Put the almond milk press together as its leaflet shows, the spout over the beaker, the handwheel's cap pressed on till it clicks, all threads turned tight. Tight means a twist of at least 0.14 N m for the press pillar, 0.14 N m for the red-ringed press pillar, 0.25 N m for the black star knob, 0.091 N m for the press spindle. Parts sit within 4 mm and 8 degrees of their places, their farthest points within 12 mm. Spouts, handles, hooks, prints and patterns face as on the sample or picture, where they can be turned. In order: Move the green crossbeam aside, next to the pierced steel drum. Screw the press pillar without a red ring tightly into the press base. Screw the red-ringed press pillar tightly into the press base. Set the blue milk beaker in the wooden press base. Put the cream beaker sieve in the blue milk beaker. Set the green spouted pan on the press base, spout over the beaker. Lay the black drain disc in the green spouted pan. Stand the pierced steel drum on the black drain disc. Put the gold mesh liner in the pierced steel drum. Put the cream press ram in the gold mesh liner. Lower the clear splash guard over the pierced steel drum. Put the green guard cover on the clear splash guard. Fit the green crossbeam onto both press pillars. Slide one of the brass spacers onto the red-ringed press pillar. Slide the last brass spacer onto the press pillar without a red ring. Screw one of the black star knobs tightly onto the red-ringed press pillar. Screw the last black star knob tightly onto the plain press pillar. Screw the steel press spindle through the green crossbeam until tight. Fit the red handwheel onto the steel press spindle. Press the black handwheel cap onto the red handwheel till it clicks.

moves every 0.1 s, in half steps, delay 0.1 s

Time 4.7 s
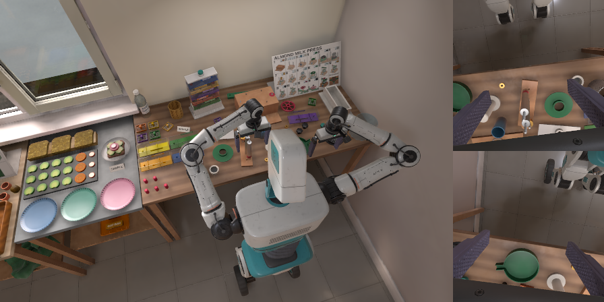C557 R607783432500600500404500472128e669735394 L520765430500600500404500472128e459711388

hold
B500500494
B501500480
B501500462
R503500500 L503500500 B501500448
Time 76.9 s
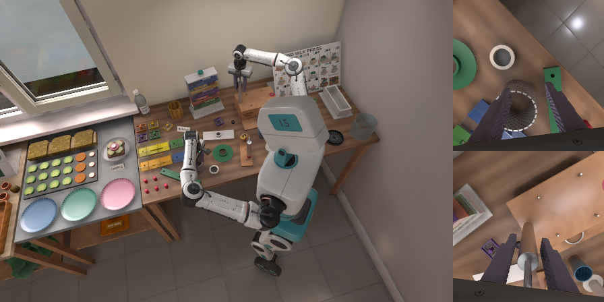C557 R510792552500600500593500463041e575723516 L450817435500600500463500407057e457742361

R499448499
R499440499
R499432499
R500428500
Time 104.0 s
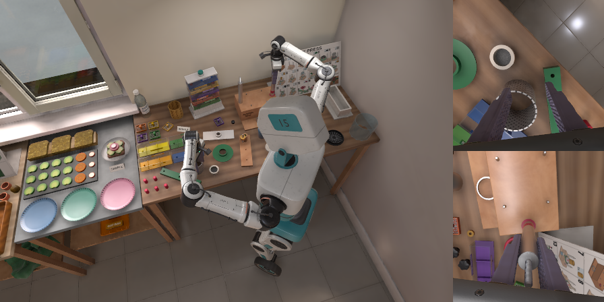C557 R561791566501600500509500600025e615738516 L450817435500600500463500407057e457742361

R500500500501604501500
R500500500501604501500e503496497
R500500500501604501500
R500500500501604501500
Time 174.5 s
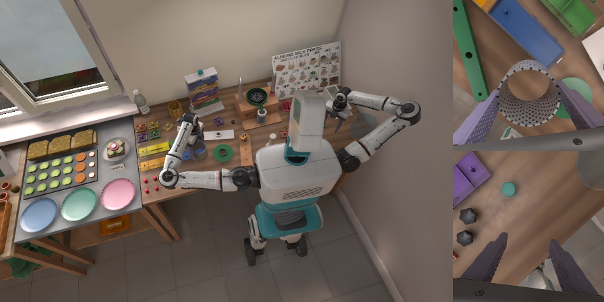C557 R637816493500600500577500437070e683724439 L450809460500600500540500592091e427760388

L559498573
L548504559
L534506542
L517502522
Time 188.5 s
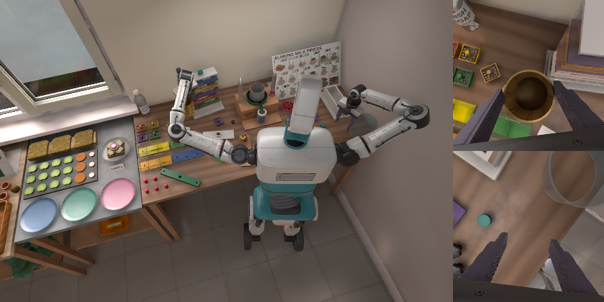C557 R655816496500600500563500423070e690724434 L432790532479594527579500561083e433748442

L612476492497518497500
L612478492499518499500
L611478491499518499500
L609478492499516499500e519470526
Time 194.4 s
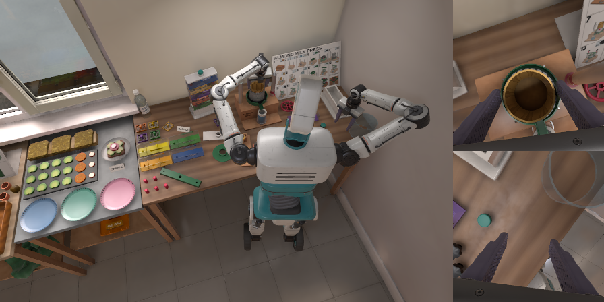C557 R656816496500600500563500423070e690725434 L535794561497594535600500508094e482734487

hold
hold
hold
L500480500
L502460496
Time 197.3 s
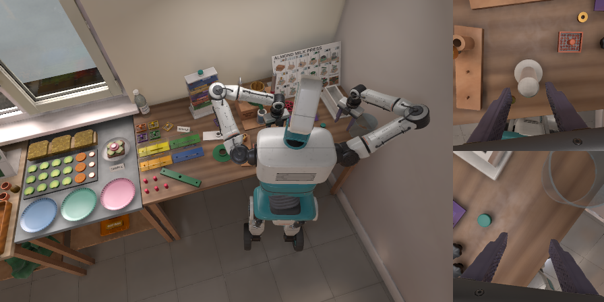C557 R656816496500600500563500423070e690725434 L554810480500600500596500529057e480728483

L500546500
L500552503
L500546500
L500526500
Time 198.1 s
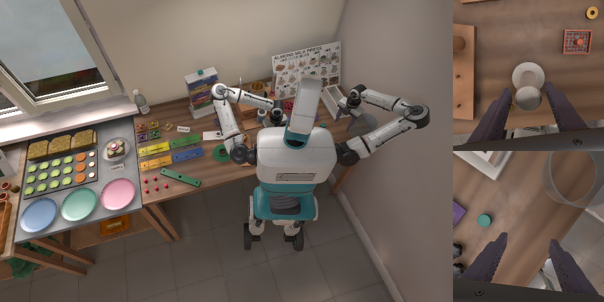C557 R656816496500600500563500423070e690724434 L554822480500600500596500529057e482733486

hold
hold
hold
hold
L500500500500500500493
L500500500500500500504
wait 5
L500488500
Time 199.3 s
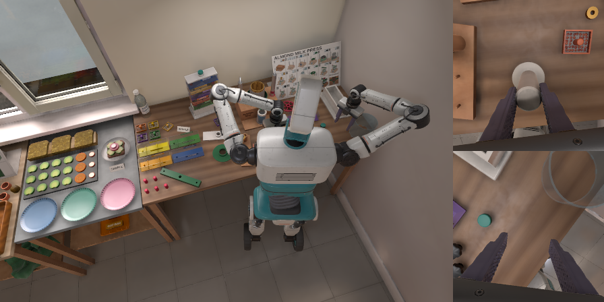C557 R656816496500600500563500423070e690724434 L554822480500600500596500529038e482733486

L499472501
L491448511
L483428523500498500500
L473420538500496500500
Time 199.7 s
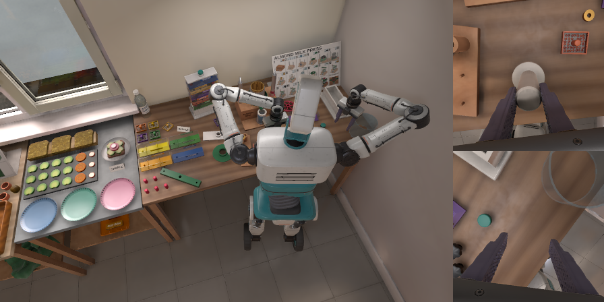C557 R656816496500600500563500423070e690724434 L553816481500600500596500529038e480731485

L461424552500494500500e462480470
L452438563500492500500
L451458564500492500500
L466496545
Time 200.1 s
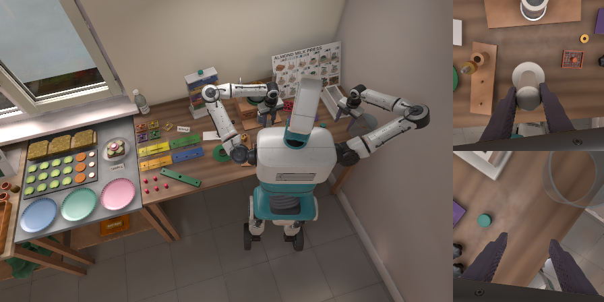C557 R656816496500600500563500423070e690725434 L545799492501600500594499533038e471727479

L484526521501498501500
L495524507
hold
L500502500
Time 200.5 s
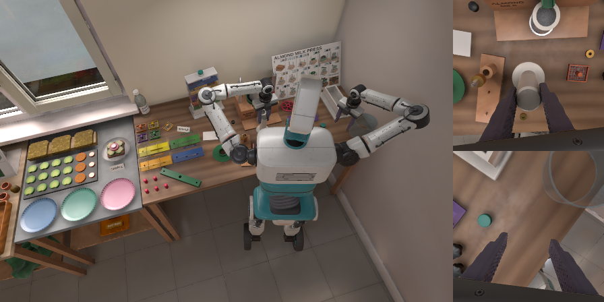C557 R656816496500600500563500423070e690725434 L541801498500600500594500535038e468730478

hold
hold
hold
B499500496
B497500483
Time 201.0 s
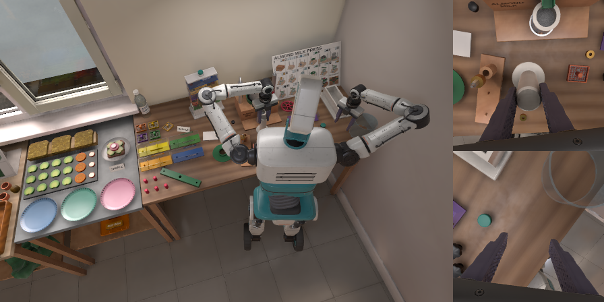C557 R656816496500600500563500423070e691724434 L541802498500600500594500535038e468730479

B494500465
R503500497 B491500450
L503498497 B489501441
B489501438
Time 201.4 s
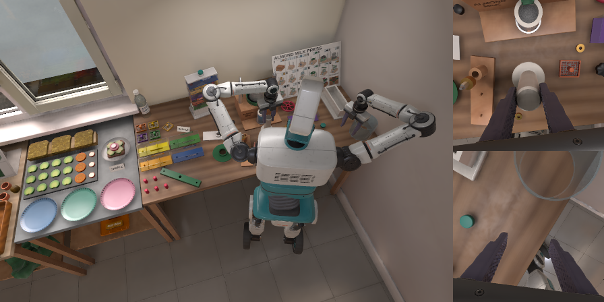C557 R664816485500600500556500417070e693725420 L549802498500600500596500526038e475730485

L500498500 B489501441
R500500500 B491500451
B494500466
R499500501 L499500501 B498500484
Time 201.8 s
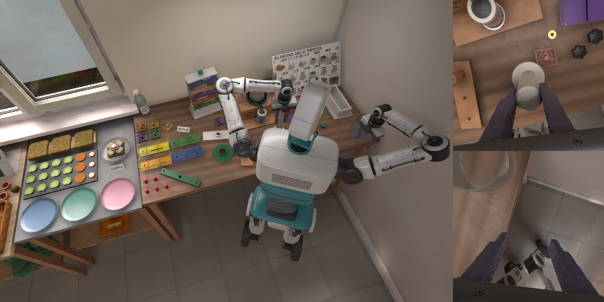C557 R676816462500600500541500409070e693725392 L566801494500600500600500509038e491730495

R497500506
hold
R500500500
hold
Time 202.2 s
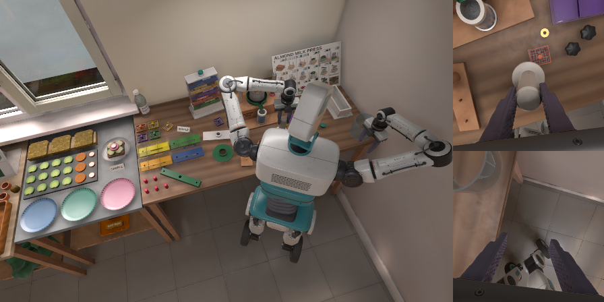C557 R677816459500600500538500408070e693724389 L568802494500600500600500506038e493730496

hold
hold
L491478517500498500500
L481454536
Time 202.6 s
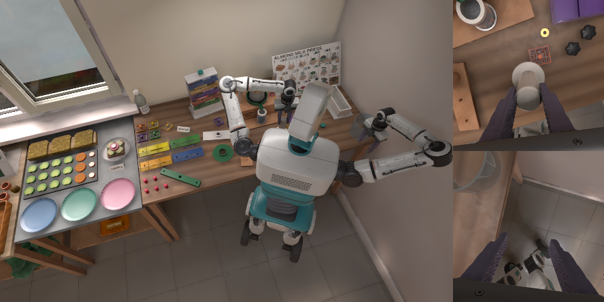C557 R677816458500600500538500408070e693724389 L568801494500600500600500506038e493730496

L475434553500496500500
L469422561500494500500
L468418565500494500500e486480485
L467420568501494501500e495478486
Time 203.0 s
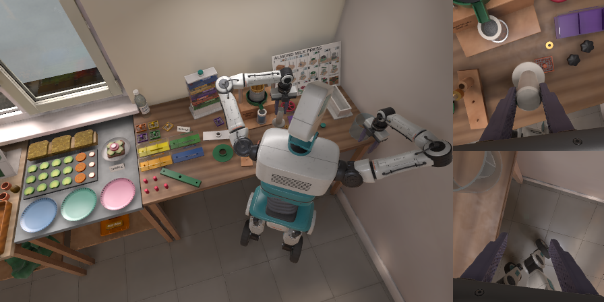C557 R677816458500600500538500407070e693724389 L563788504500600500600500509038e489729494

L466424572501494501500e500480489
L463428575501494501500
L460434578503492500500
L458442582503492500500e519480494
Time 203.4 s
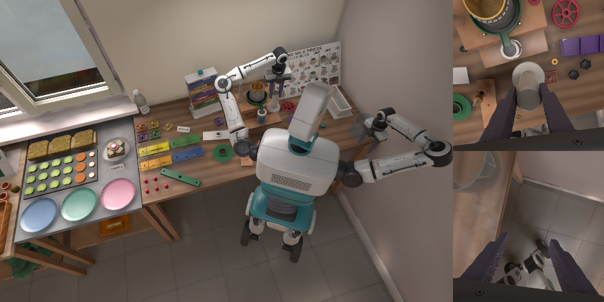C557 R677816458500600500538500407070e693724389 L554770522500600499599500515038e489724492

L457452589501492501500e529476493
L455464593501492501500e537486502
L453482597503492500500e542500510
L452498598503492500500e552510518
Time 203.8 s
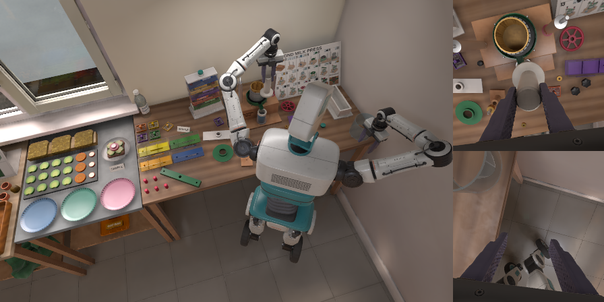C557 R677816458500600500538500407070e693724389 L546760539500600499598500520038e495721492

L455512590501492501500e559518519
L464524574501492501500
L480530543
L495530515
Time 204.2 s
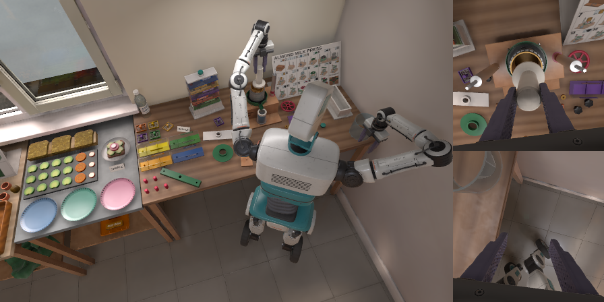C557 R677816458500600500538500407070e693724389 L536762557501600499597499526038e507725496

L500520503
hold
hold
hold
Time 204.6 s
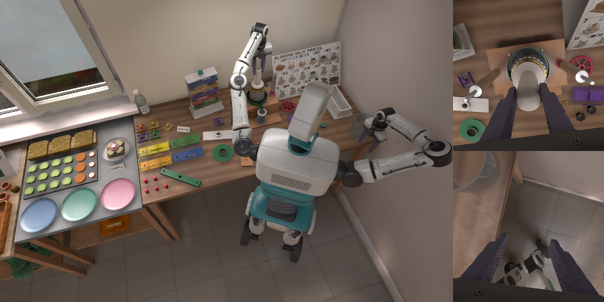C557 R677816458500600500538500408070e693724389 L536766560500600500597500526038e505726496

hold
L501504499
L501508499501500501500
L500508500
L500508500
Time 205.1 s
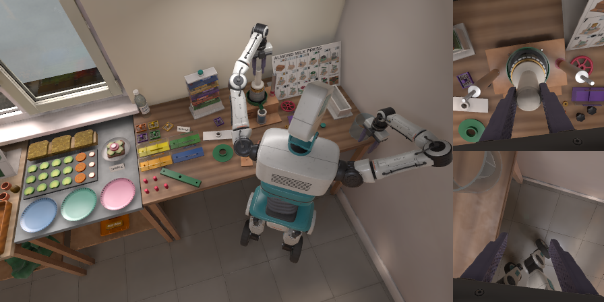C557 R677816458500600500538500407070e693724389 L536768559500600500597500526038e504727497

L500508500
L500508500
L500508500
L500508500
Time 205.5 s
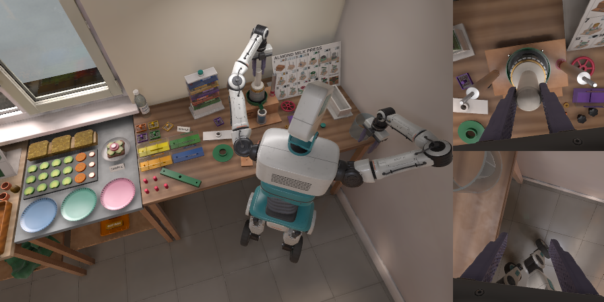C557 R677816458500600500538500407070e693724389 L536769559500600500597500526038e503727497

L500506500
hold
hold
hold
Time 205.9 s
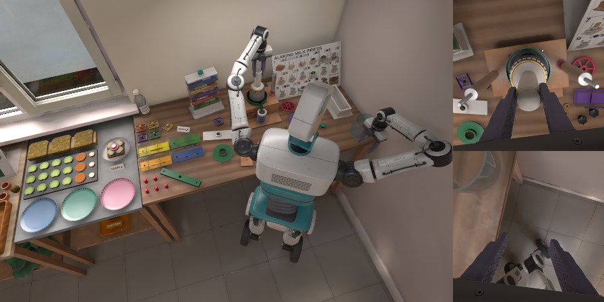C557 R677816458500600500538500407070e693724389 L536771559500600500597500526038e502728497

L499518499
L499538499
L499548499
L500548500e479516503
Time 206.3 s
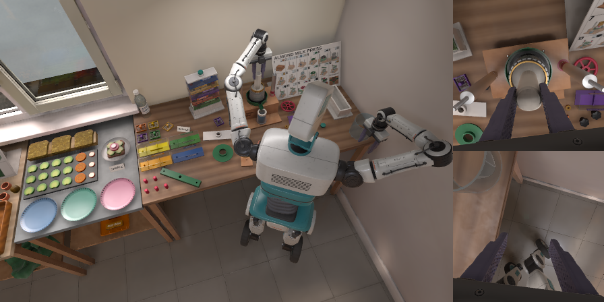C557 R677816458500600500538500407070e693724389 L536776559499600500597500526038e499730497

L500546500e482512501
L500546500e483514502
L500544500e484516504
L500540500e486516502
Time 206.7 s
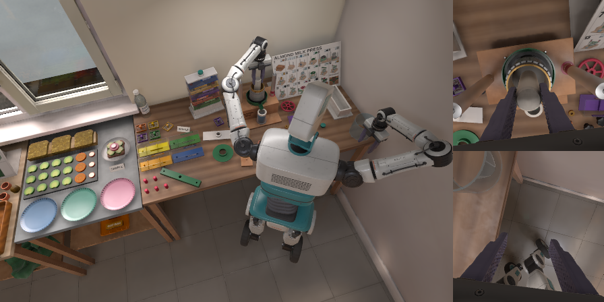C557 R677816458500600500538500407070e693724389 L536787559499600500597500526038e495733498

L500526500e492508500
L499512499e496506501
L500502500e497504500
hold
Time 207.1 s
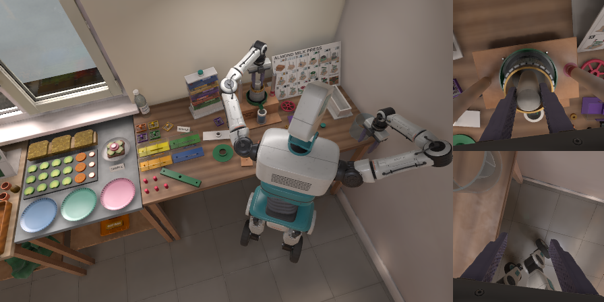C557 R677816458500600500538500407070e693724389 L536792559500600500597500526038e493736499

hold
L500502500500500500515
hold
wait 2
L500500500
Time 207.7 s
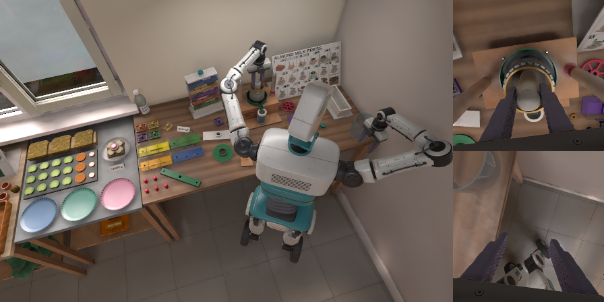C557 R677816458500600500538500407070e693724389 L536792559500600500597500526039e493736499

hold
hold
hold
R508490520500512500460 L500482500
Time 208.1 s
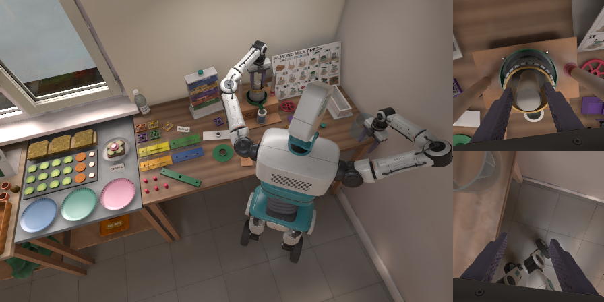C557 R677816458500600500538500407070e693724389 L536792559500600500597500526053e493736499

R518480543500526500460 L500464500
R526472563500538500460 L501450501
R529468576500546500500 L501446499
R533468584500548500460e477488570 L502444490
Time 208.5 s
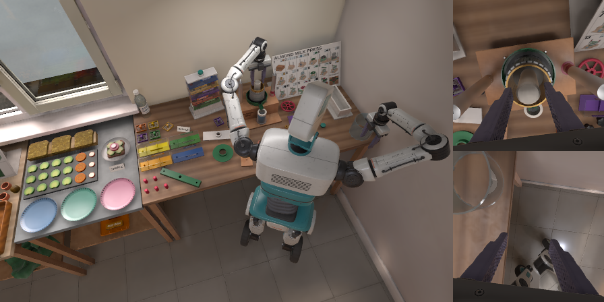C557 R681813466500600500521500402068e690721396 L536785559500600500597500526053e495733498

R533474584501548499481e487508569 L504448478e503472486
R529494573501544499500e492516562 L507458461e485472484
R523514558503534500500e497522549 L512470448
R513528532503520500500e506526527 L509484454
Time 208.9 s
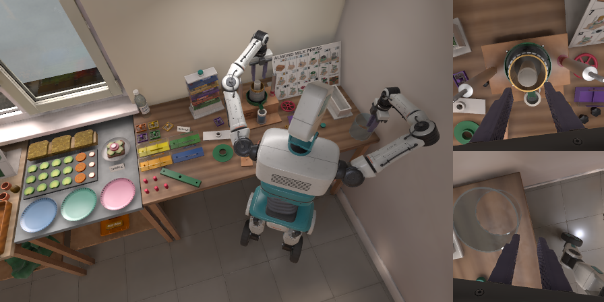C557 R688808484500600499486499401030e686721412 L537774555500600501597500526053e495728496

R505530509e510522507 L507492466
R503518500e507510499 L504498483
R500506500e503502500
hold
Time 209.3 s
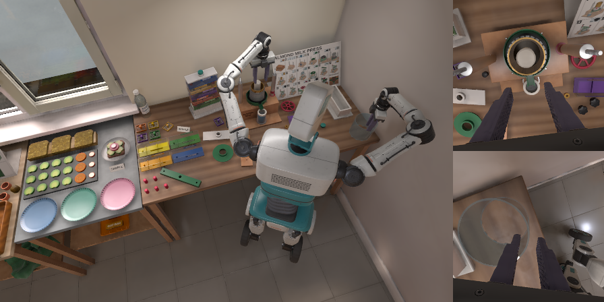C557 R690813488500600500477500403027e687725416 L538771547500600501597500526053e490726493

hold
R500520497
R500538497
R500542500
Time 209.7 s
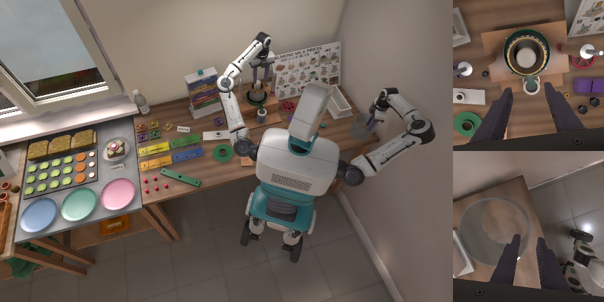C557 R689815488500600500477500403027e688726416 L538772547500600500597500526053e490726494

R500534500
R500520500
hold
hold
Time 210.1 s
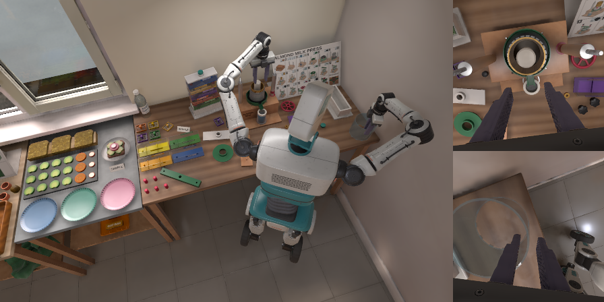C557 R689822488500600500477500403027e688728417 L538772547500600500597500526053e490726494

R500498500499500499473
hold
R500500500500500500500
hold
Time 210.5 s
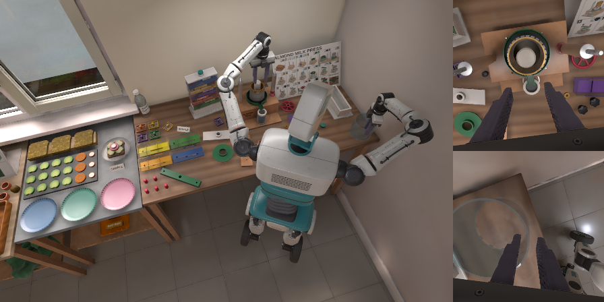C557 R689822488501600500477500403017e688728418 L538772547500600500597500526053e490726494

hold
hold
R500490500
R500474500
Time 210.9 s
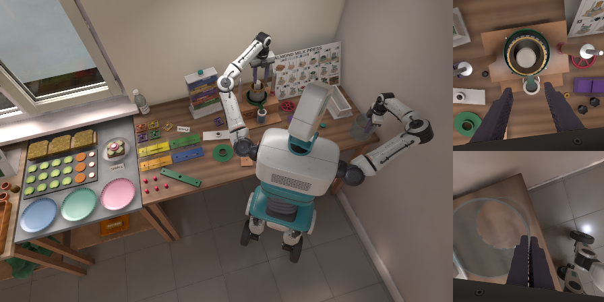C557 R689822488500600500477500403003e688728418 L538772547500600500597500526053e490726494

R500444497
R500420489e498478472
R501412469
R505414449500502500500
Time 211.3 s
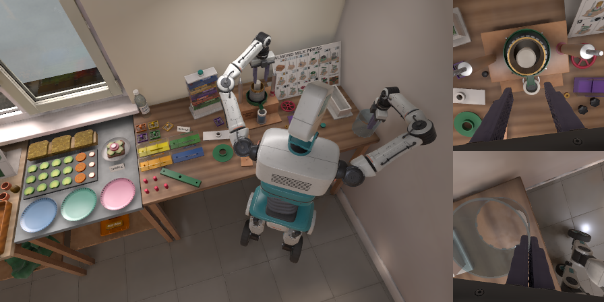C557 R689809486500600500477500403003e687724414 L538772547500600500597500526053e490726494

R506424429 L501498499
R505438417500504500500
R508452408e520510406
R510462404499504501500
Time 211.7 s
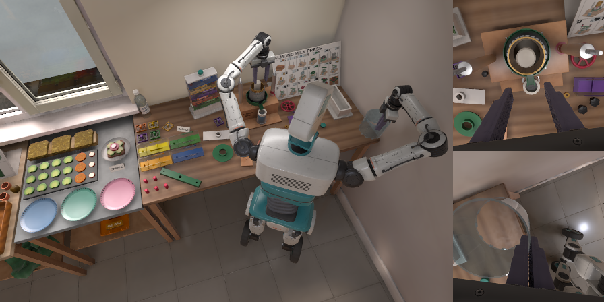C557 R691793470501600501475501403003e689720397 L538771547500600500597500526053e491726494

R510470399
R508478403497504500500
R506486421
R505490444
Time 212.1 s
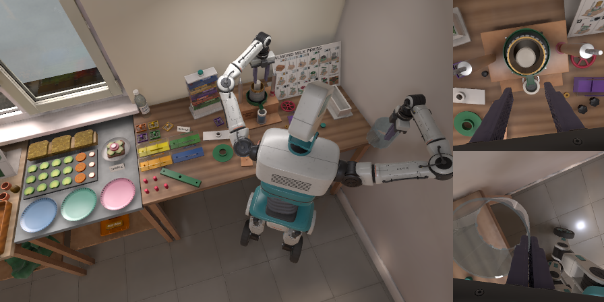C557 R692787449500600501472501404003e693728376 L538771547500600500597500526053e490726494

R503496470
hold
hold
hold
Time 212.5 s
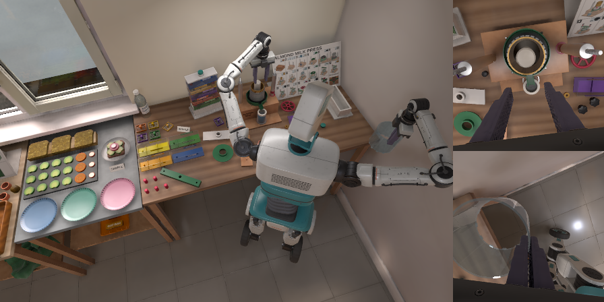C557 R693787443500600499472499404003e694733370 L538771547500600500597500526053e490726494

hold
B493500500
B480500500
R499496496503500500500 B466500500
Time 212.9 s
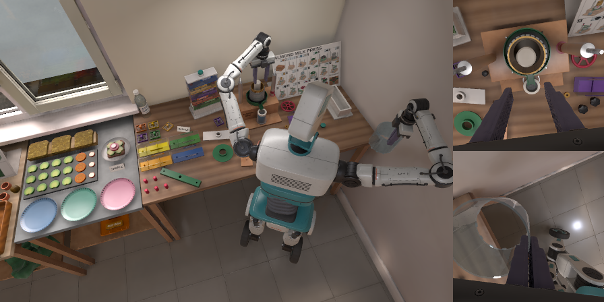C557 R692787441500600499472499404003e693733367 L537772545500600500597500526053e489726490

B454500500
B446500500
B441500499
B440500499
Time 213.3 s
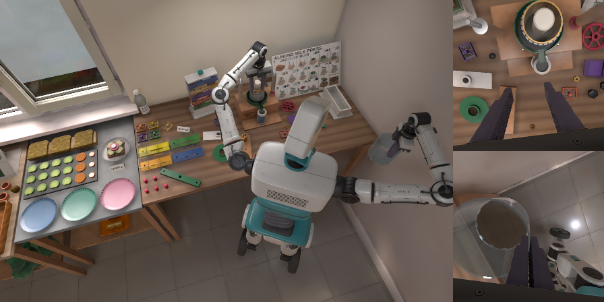C557 R686786422500600500472500404003e688734351 L531772526500600500597500526053e484726475

B442500500
B447500500
R500500503 B456500500
B469500499
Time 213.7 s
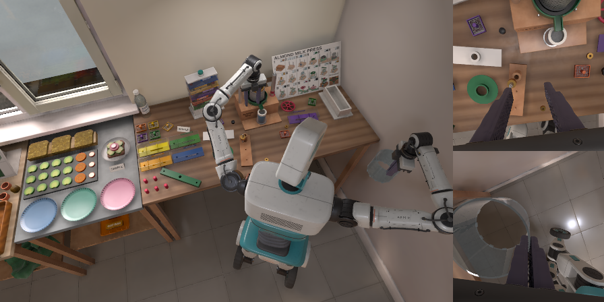C557 R677786398500600500472500404003e680734327 L523771502500600500597500526053e476726451

B483500500
hold
B501500505
B503500512
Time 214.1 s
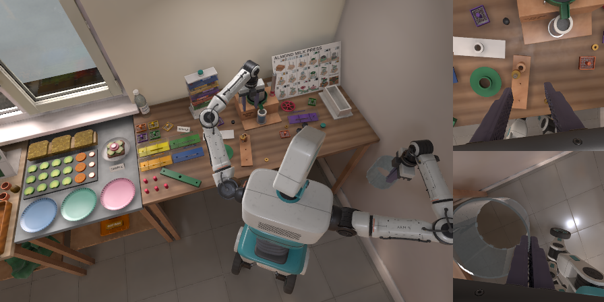C557 R675786392500600500472500404003e677734318 L521771496500600501597500526053e473726442

B503500519
B503500526
R499500501 L497500500 B503500533
B504500540
